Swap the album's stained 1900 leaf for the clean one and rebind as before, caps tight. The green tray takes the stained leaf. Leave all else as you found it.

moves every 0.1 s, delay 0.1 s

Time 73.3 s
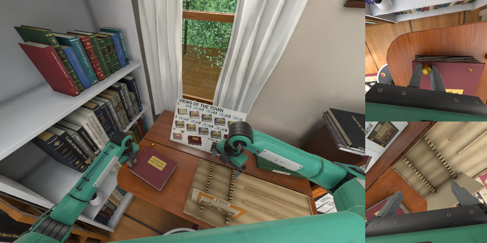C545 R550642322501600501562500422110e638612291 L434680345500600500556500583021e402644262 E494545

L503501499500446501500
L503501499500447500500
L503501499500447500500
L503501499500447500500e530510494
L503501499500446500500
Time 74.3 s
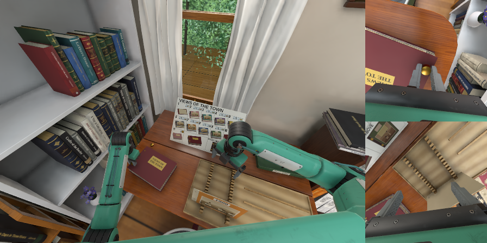C545 R549642322501600501562500422110e638612291 L433680346500600499405500531021e439655258 E494545

L503502499500501500500
L501500499500500500500
hold
hold
hold
L502501499500523500510
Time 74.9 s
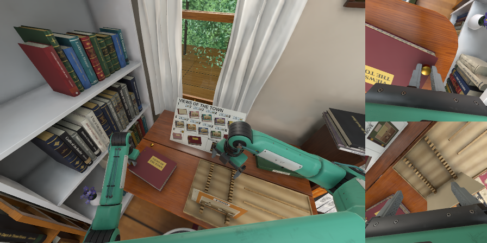C545 R549642322501600500562500422110e638612291 L433680345500600500404500528021e439655257 E494545

L503501499500545500500e459495500
L502501499500555500500
L501501500499554499500
L501501500499553499500e453489502
L501500499500554499500
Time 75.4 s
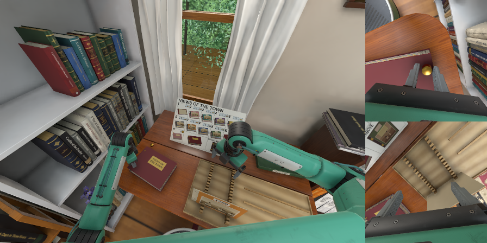C545 R549642322501600501562500422110e638613291 L434680345499600500438500579031e425653258 E494545

L501500499500554499500
L501500499500554499500
L501500500500553499500
L501500500500553499500
L501500500500553499500e463478505
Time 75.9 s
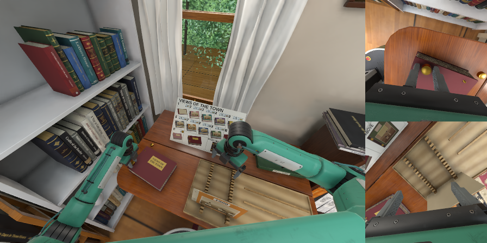C545 R549642322501600501562500422110e638612291 L434680345500600500542500591031e406646261 E494545

L500500499500554500500
L500500499500554500500
L501500499499554499500
L502500500499554499500
L501501500500553500500
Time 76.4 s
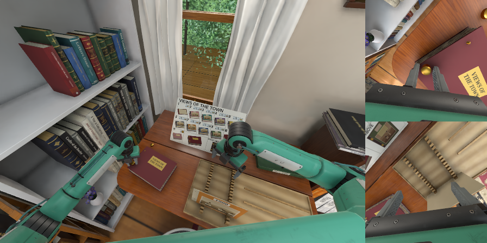C545 R549642322501600501562500422110e638612291 L434680345500600500597500525031e392636266 E494545

L501501499500553500500
L501500499500546499469
L502500499500510499500
L501500499500470500500
L501500499500450501500
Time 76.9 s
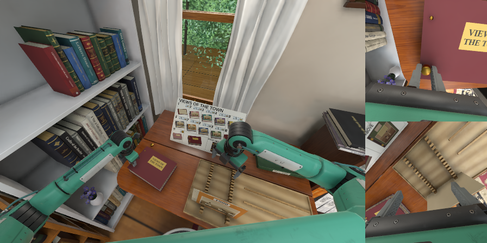C545 R550642322501600501562500422110e638612291 L434681345500600500584500445021e385629269 E494545

L502500499500446501500
L502500499500446500500
L502500499500447500500
L502500499500447501500
L502500499500446501500
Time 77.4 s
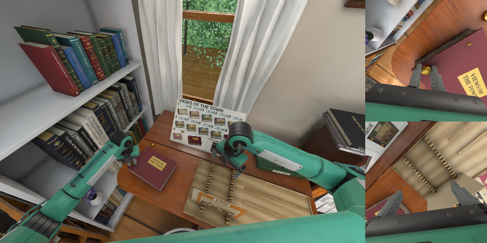C545 R550642322501600500562500422110e638612291 L434680345500600500593500537021e395638264 E494545

L502500499500446501500
L502501499500446501500e520515489
L503501499500446500500
L503501499500446500500
L503501499500446500500
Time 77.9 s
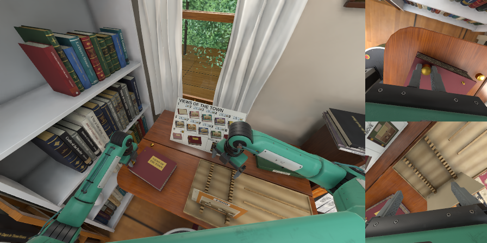C545 R550642322501600501562500422110e638612291 L434680345500600500520500598021e409647260 E494545

L503501499500446501500
L503501499500447501500e530509495
L503501499500447500500
L503501499500447500500
L504501499500453500510
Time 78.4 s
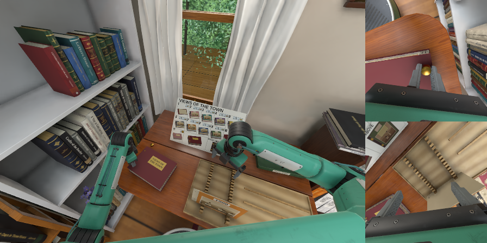C545 R549642322501600501562500422110e638612291 L433680346500600500429500571021e428654258 E494545

L503501499500490500500
L503501499500530500500
L500500500501550500500
L500500500500554499500
L501500499500554499500
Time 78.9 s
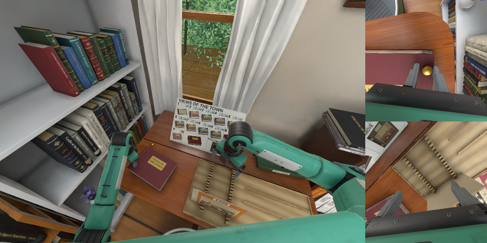C545 R549642322501600501562500422110e638613291 L434680345500600500431500572031e429654258 E494545

L501500499500554499500e453487502
L501500499500553499500
L501500500500553499500
L501500500500553499500
L501500500500554499500
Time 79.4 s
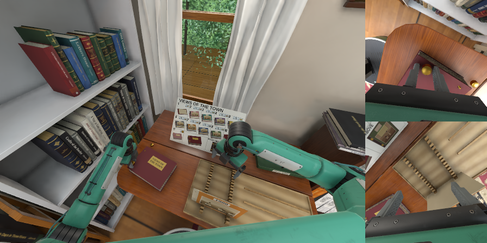C545 R549642322501600501562500422110e638612291 L434680345500600500523500597031e410648260 E494545

L501500499500553500500
L501500499499553500500
L501500500499553500500e466477506
L500501500500553499500
L501501499500553499500
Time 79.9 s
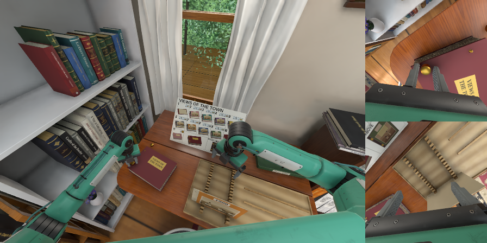C545 R549642322501600501562500422110e638612291 L434680345499600500594501534031e395639265 E494545

L501500499500554499500
L501499500500554500500
L501500499499546500469
L502501499499509500500
L502501499500470500500
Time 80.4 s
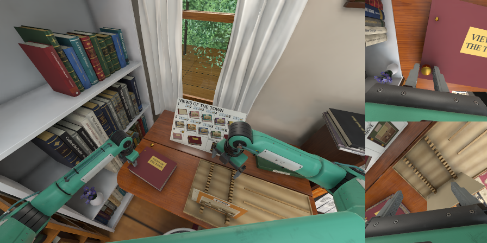C545 R550642322501600501562500422110e638612291 L434680345500600500583500444027e386629269 E494545

L502501499500450500500
L502501499500445500500
L502501499500446501500
L502501499500445501500
L502501499500445501500
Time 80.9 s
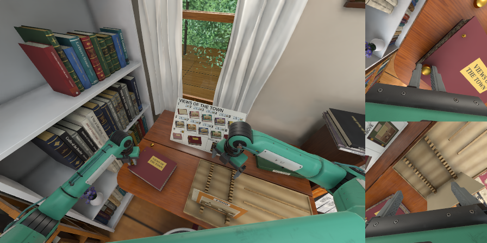C545 R550642322501600501562500422110e638612291 L434680345500600500598500517021e393637266 E494545

L502501499500446501500
L502501499500446501500
L502501499500446501500
L502501499500446501500
L503501499500445501500e525514490
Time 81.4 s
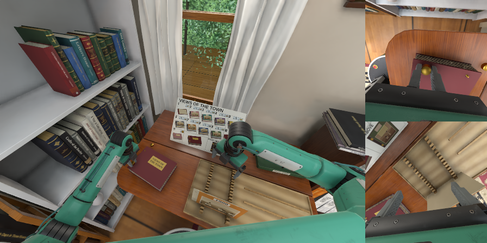C545 R550642322501600501562500422110e638612291 L434680346500600500540500592021e407646261 E494545

L502501499500446501500
L503501499500446501500
L503501499500446501500
L503501499501446501500
L503501499501446501500e533506496
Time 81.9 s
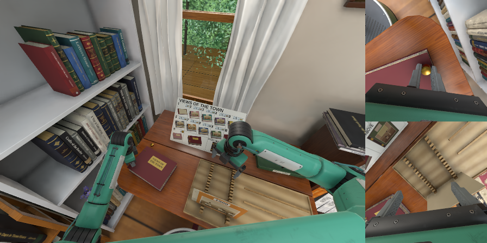C545 R549642322501600501562500422110e638612291 L434680346500600499445501583021e425653258 E494545

L503501499500449501500
L503501498500468500500e525502501
L503501498500488500500
hold
hold
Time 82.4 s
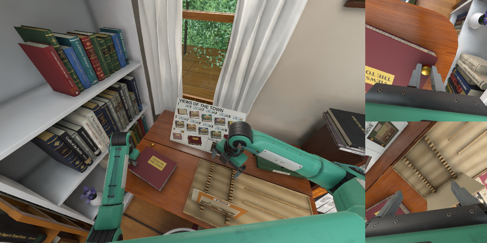C545 R549642322501600500562500422110e638612291 L433680346500600500405500530021e442655257 E494545

L501500499500500500500
hold
hold
hold
L502501499499522500510
L503501499499543500500
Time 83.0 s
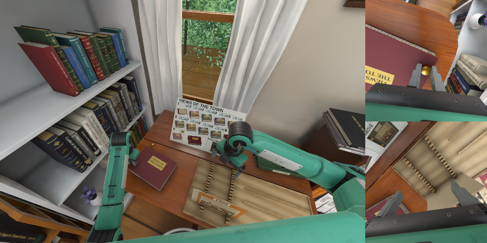C545 R549642322501600501562500422110e638612291 L433680345500600500405500533025e442655258 E494545

L501501499500551499500e452495499
L501501499500552499500
L500500499500552499500
L501500500500552499500
L501500500500552499500e455486502
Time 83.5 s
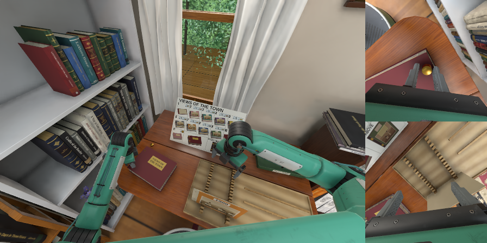C545 R549642322501600501562500422110e638612291 L434680345500600500471500596031e423653258 E494545

L501501499500552499500
L500500499500552499500
L501500500500552499500
L501500500500552500500
L501500499500552500500
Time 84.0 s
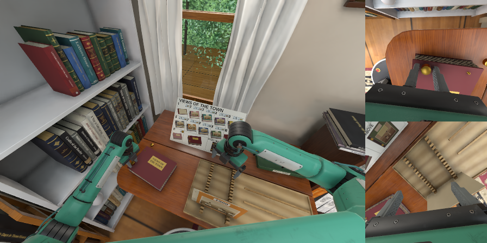C545 R549642322501600501562500422110e638612291 L434680346500600500562500578031e405645261 E494545

L501500499499553499500
L501501499499552499500
L501500500500552499500
L501500500500546500469
L501500499500512500500
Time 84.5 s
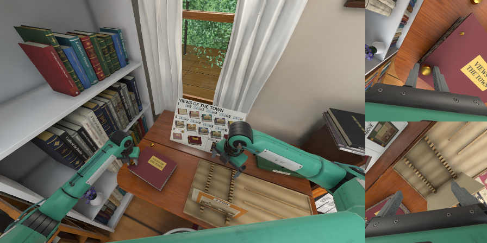C545 R549642322501600501562500422110e638612291 L434680345500600500600500494031e392636266 E494545

L502501499500477500500
L502501499500459500500e506510489
L502501499500455501500
L501501499500455501500
L502501499500455500500
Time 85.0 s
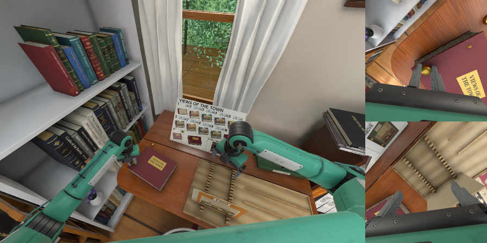C545 R550642322501600501562500422110e638612291 L434680345500600500591500540021e395639265 E494545

L502501499500456500500
L502500499500459501500
L502499499500474501500
L502497499
L502496499
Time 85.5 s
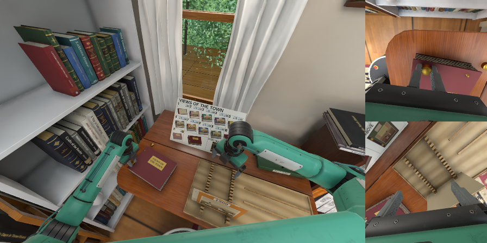C545 R549642322501600501562500422110e638612291 L434680345500600500550500587021e406646261 E494545

L502495499
hold
hold
hold
hold
L509494508500507500500
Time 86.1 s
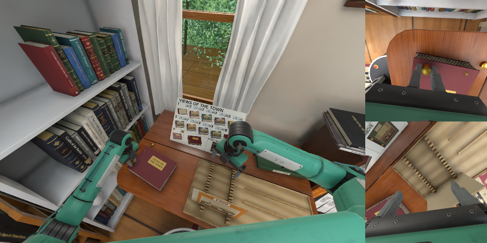C545 R549642322501600501562500422110e638612291 L434678345500600500549500587021e406645262 E494545

L518489518500514500500
L528492528500518500500
L534498534500518500500
L537500537500517500500
L537500537501517500500
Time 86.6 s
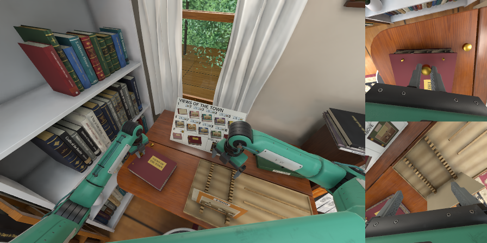C545 R549642322501600501562500422110e638612291 L446675358500600499570501571021e411642275 E494545

L537501537501518499500
L535503535500518499500
L529511529500517500500
L522521522501517500500
L513533512501518500500
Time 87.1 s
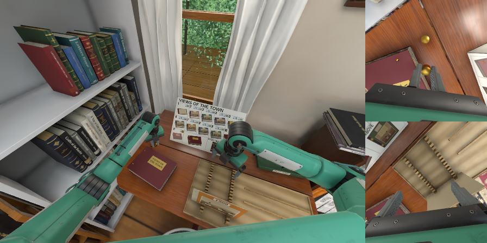C545 R549642322501600501562500422110e638612291 L463678376500600499589501545021e425633293 E494545

L505540504501517500500
L501534499501510499500
L500520498
L500508499500500500500
L501503499
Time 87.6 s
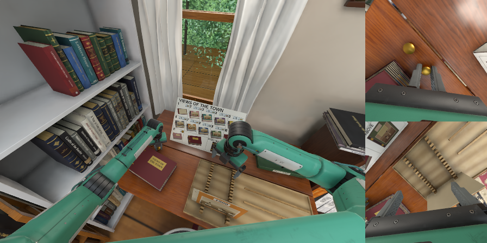C545 R549642322501600501562500422110e638612291 L465693378501600500596499527021e429633294 E494545

hold
hold
L501500500
hold
hold
hold
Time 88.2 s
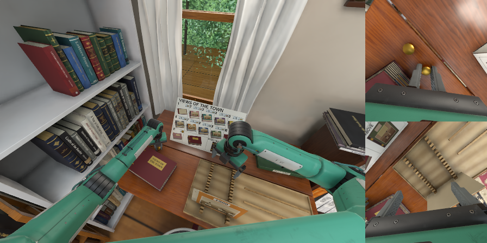C545 R549642322501600500562500422110e638612291 L465693379500600500596500528021e429633295 E494545

L501500499500500500519
hold
hold
L500501499
L500499499
L501483499
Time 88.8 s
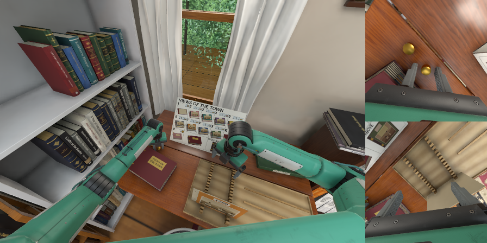C545 R549642322501600501562500422110e638612291 L465693379500600500596500528040e429633295 E494545

L502462499
L500453495500506500500
L498456489500513500515
L493468477500517500500
L489480466501518500528
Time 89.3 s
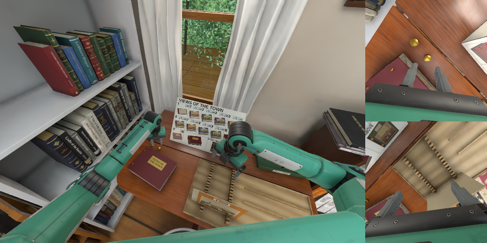C545 R549642322501600500562500422110e638612291 L464675376500600500598500519041e424631295 E494545

L484490456501518500500
L483495450501518499513
L482497447501518499500e449505458
L483498448501518500514e449500458
L482498447501518500500
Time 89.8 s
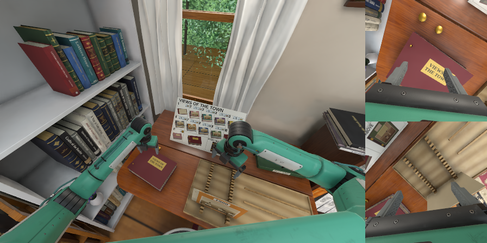C545 R549642322501600500562500422110e638612291 L456668354502600503599499486082e405635280 E494545

L482497448501517500514
L482497448501517500500
L483497449501517500500
L489499464501512500500
L497500485500505500500
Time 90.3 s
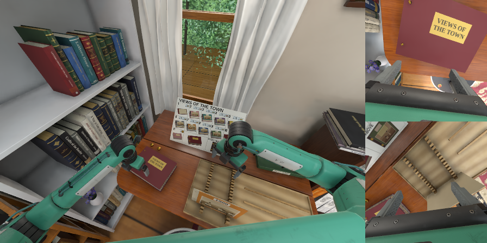C545 R549642322501600500562500422110e638612291 L446666327503600506590500456110e385633261 E494545

hold
hold
hold
hold
hold
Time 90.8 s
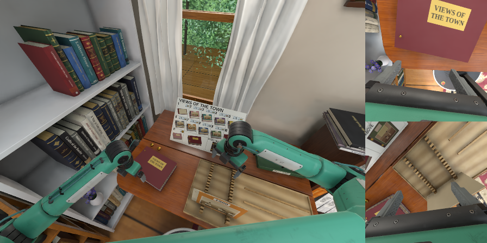C545 R549642322501600500562500422110e638612291 L445666324503600506588500452110e382632258 E494545

R499503503
R495505509500500501500
R489507516500499502500e468516522
R483509522501499503500e461520524
R477510528501498503500e456521527
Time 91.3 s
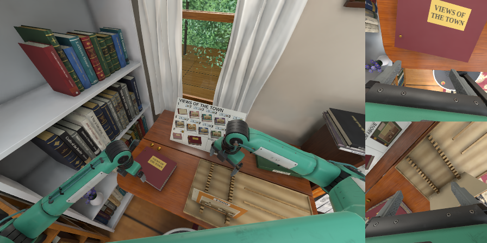C545 R547643326500600501563501422110e635614293 L445666324503600506588500452110e382632258 E494545

R472512534500498503500e450520530
R466514538500497504500e444519531
R461515540501496504500e438519531
R456516540501496503500e433517530
R453516538500495502500e429513529
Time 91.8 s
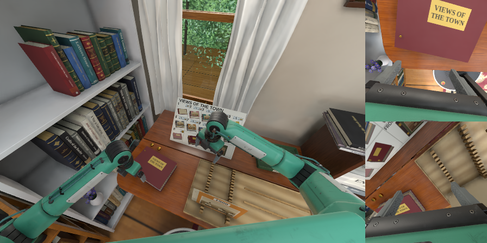C545 R530649345494600501566505425110e616623302 L445666324503600506588500452110e382632258 E494545

R450516536500494502500e426509527
R449516532500493502500e425506523
R448516526500492501500e424502520
R448515520500492500500e425498517
R449514515500492499500e427494513
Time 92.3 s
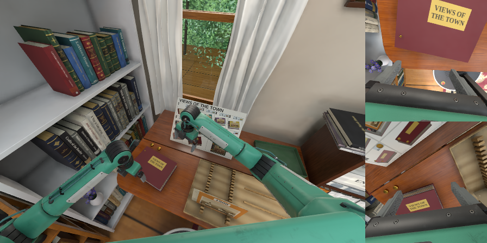C545 R504658363491600498574505433110e586628312 L445666323503600506588500452110e383632258 E494545

R452513510500492499500e430491509
R457511505500491499500e434490506
R461509501499492499500e439488504
R467508498499493498500e445486503
R474506497500494498500e453486501
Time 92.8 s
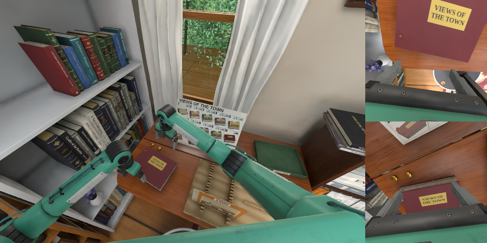C545 R479664369494600495583502445110e559626315 L445666323503600506588500452110e383632258 E494545

R481505496500495499500e461488500
R488503497500497500500e468489500
R495502498500498500500 L502501499
hold
hold
